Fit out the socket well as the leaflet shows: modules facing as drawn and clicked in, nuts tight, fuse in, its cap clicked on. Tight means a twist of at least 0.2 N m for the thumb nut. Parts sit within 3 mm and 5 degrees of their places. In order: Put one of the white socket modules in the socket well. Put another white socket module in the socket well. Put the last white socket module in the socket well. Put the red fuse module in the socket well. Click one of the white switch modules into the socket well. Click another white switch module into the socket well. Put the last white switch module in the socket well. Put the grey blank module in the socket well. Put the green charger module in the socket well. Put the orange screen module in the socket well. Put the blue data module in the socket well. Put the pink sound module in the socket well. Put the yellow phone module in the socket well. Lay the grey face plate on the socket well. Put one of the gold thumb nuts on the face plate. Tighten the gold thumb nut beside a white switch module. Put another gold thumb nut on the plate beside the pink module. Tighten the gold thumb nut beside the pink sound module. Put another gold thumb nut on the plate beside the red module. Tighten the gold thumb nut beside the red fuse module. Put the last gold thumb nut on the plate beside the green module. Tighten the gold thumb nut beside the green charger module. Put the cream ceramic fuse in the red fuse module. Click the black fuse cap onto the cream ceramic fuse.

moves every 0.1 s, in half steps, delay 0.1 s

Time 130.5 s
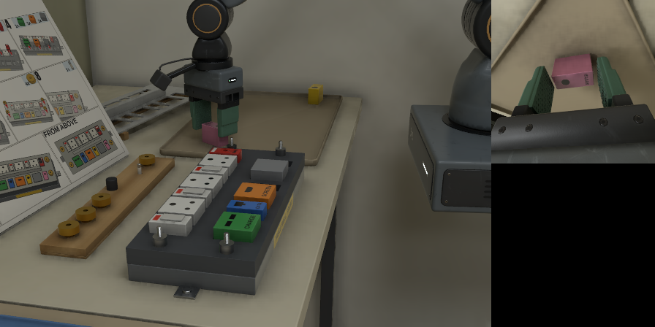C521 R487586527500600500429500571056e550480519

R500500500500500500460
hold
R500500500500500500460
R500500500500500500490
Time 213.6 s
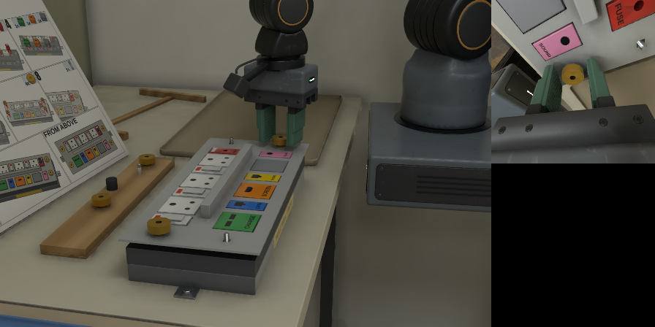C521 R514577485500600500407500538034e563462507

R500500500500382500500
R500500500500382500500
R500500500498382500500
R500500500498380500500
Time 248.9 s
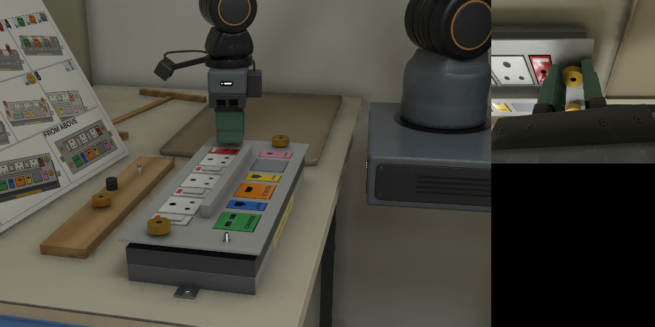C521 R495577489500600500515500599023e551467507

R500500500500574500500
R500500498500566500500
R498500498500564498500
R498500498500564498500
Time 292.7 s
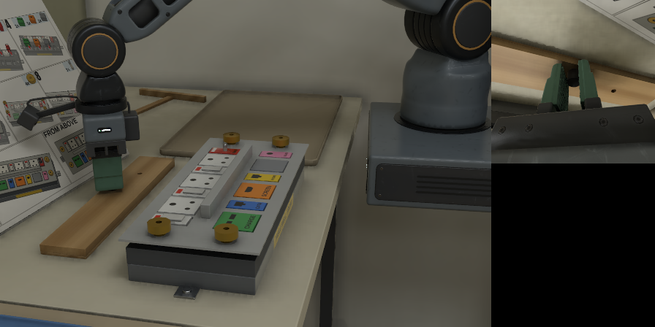C521 R451588469500600500475500597016e521496494

hold
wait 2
R500480500
R500454500
R506426502498494500500
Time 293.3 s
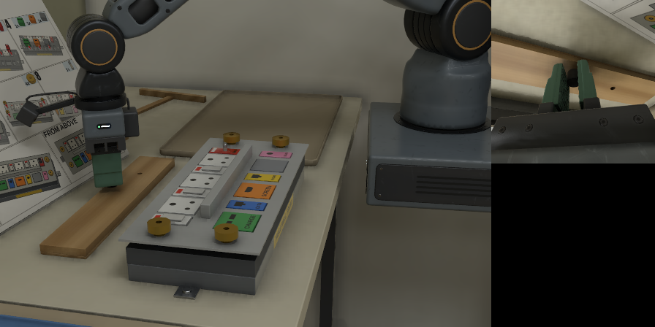C521 R451585469500600500475500597015e521495494

R516416505498486498500
R549438513500472498500
R585474519502456500500
R603492522500448500500
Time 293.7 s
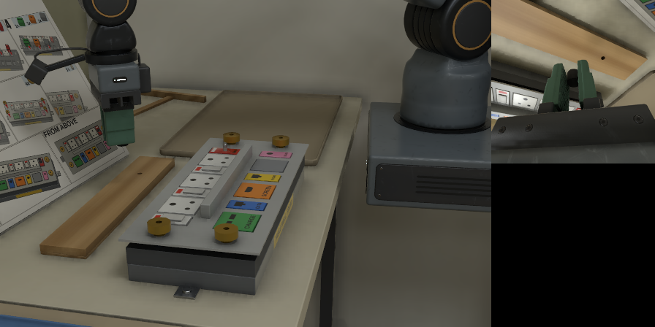C521 R459571471500600500460500592015e528485497

R605498524500448500500
R603500524500448498500
R599500524500452498500
R579502519500468498500
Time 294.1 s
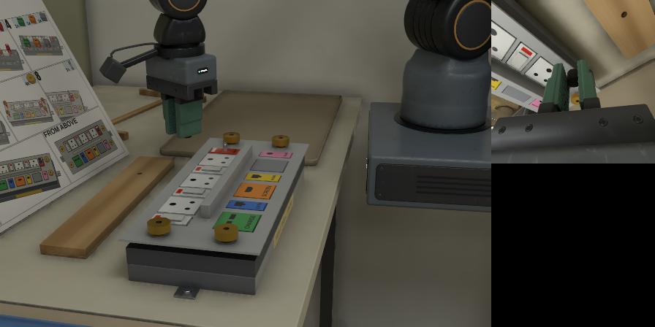C521 R481570476500600500428500569015e543472501

R555504513500486500500
R532510508
R518514503
R506512500500500498500
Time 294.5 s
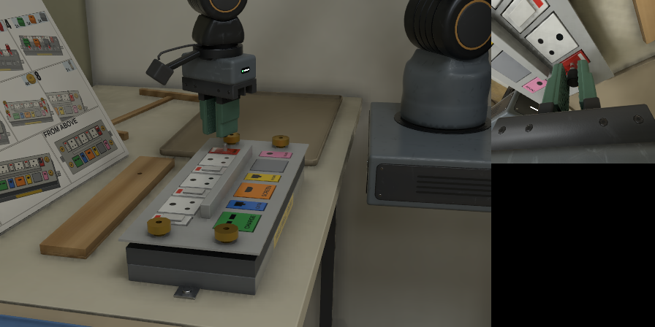C521 R492572479500600500421500562015e552467504

hold
hold
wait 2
R500502502
R500506502
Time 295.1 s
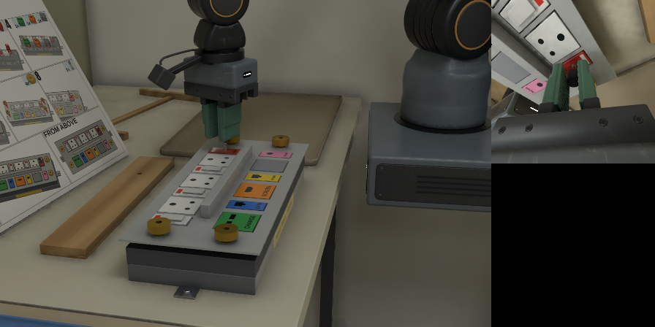C521 R492573479501600500421501562015e551467503

R500506500
R500506500
R500506500
R500506500
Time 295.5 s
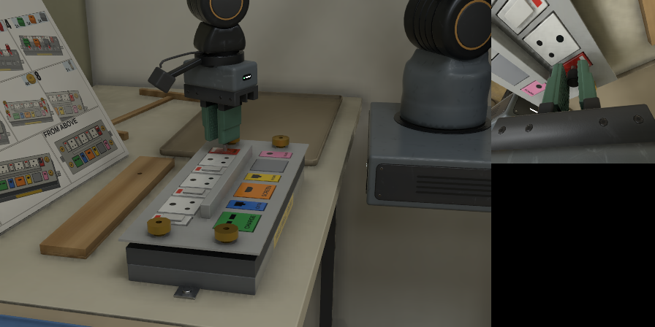C521 R492574479501600500421501562015e550468503

R500506500
R500506500
R500506500
R500506500
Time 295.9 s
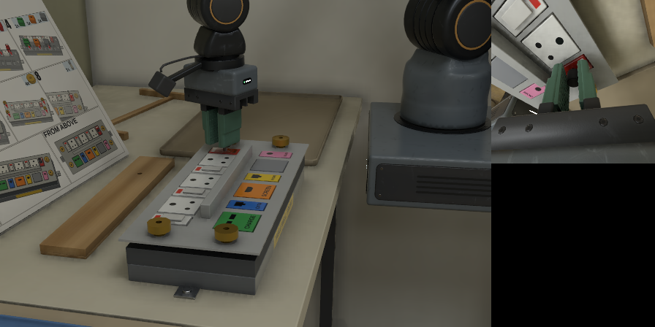C521 R492575479501600500421501562015e550468503

R500506500
R500506500
hold
hold
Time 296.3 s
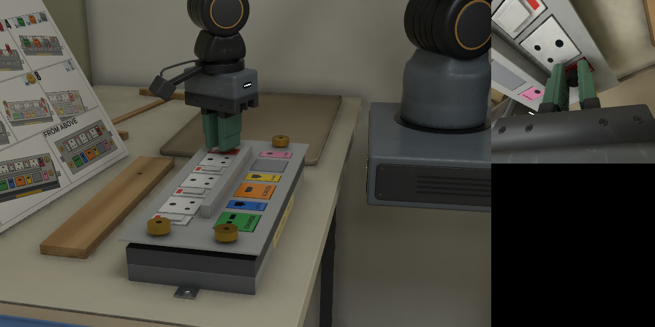C521 R492577479501600500421501562015e549469502

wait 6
R500502502
R500506502
R500508500
R500510500
R500512500
R498512500
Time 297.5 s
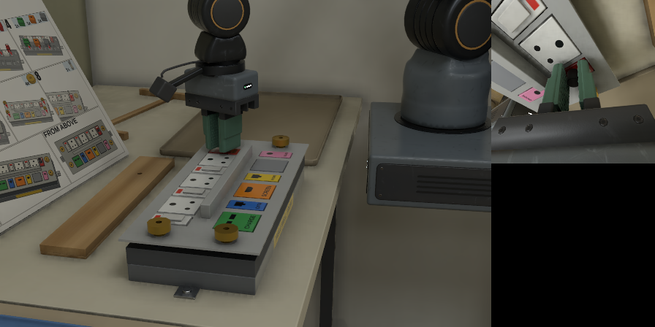C521 R492577479500600500421500562015e549469502

R498510500
R498506500
R498504500
R498502500
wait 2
R498500500500500502510
R498500500500500502507
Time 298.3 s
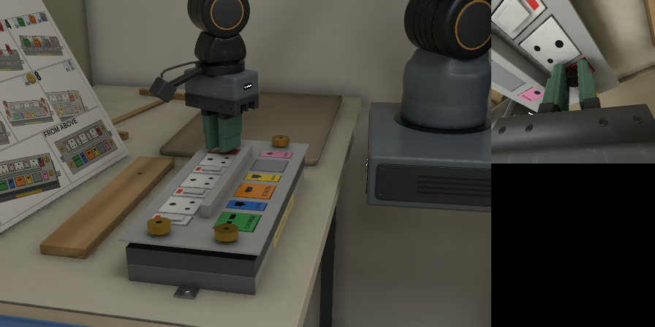C521 R492577479501600500421500562015e549469502

hold
hold
hold
hold
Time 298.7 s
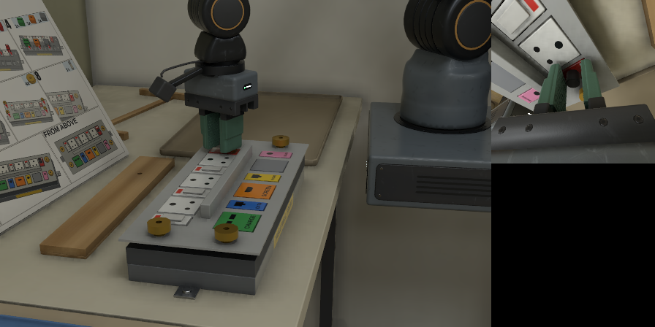C521 R492577479500600500421500562022e549469502

R500492502
R500474500
R500450500
R502428500
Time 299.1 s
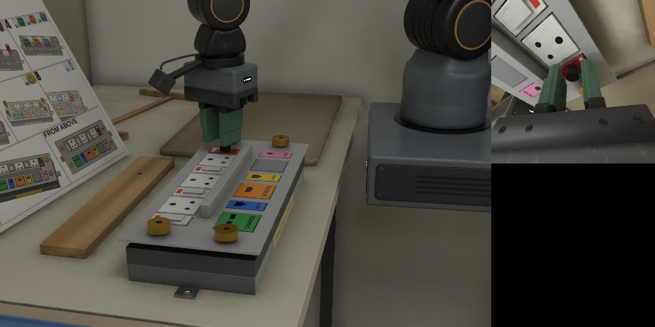C521 R492573479500600500421500562022e550468503

R500414500
R500414500
R500426500
R500446500
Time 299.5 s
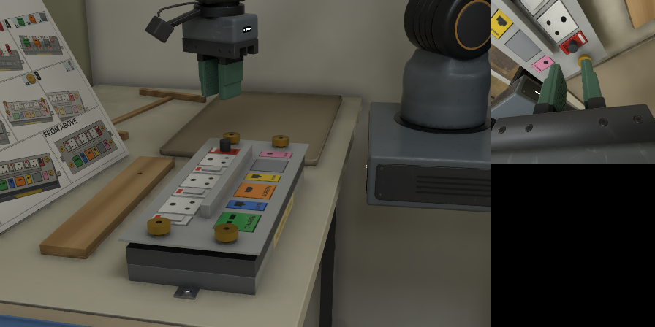C521 R492555479499600500421500562022e559464507

R500464500
R498474500
R500482500
hold
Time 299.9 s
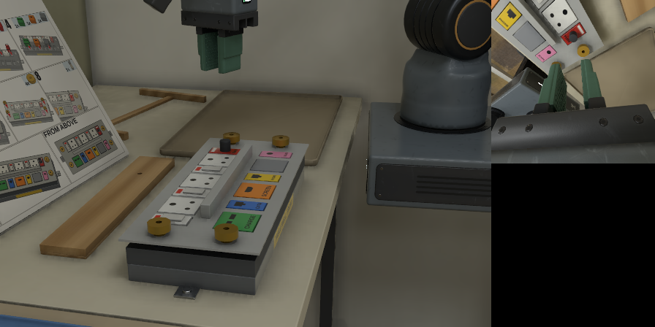C521 R492548479500600500421500562022e563462508

hold
hold
hold
hold
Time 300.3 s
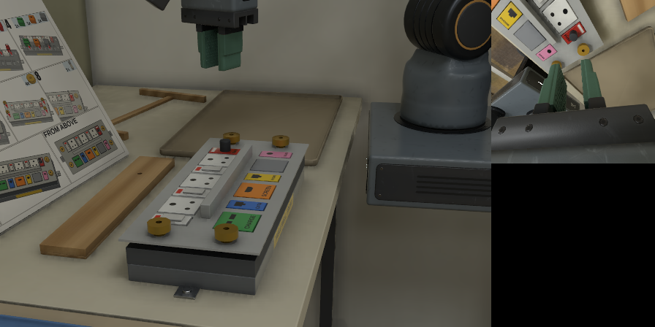C521 R492547479500600500421500562022e564462508

hold
hold
hold
hold
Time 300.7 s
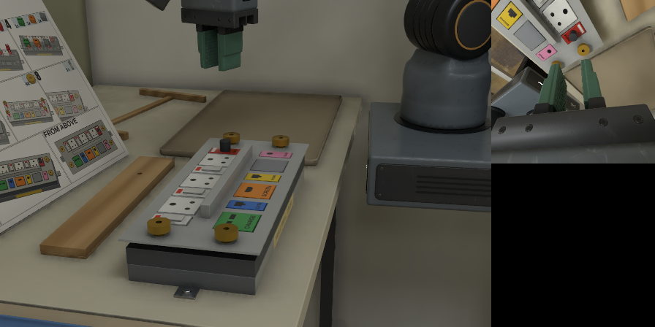C521 R492547479500600500421500562022e563462508

done
